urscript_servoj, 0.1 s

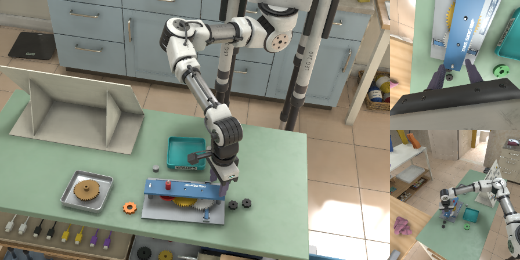R joints 57 102 -98 99 101 -81 -86, 756 -71 951, 0 -1 -100, -80 -60 0, 48. Torso joints 675. Base. Camera 1568 -23 2008, -69 -11 -72, -22 97 6
servoj([0.9881, 1.7885, -1.7091, 1.7324, 1.7568, -1.4063, -1.5040])
rq_move(144)
set_torso([0.675])
set_base([0.000, 0.000, 0.0000])

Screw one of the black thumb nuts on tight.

servoj([0.9150, 1.7807, -1.7078, 1.7817, 1.7496, -1.3990, -1.5475])
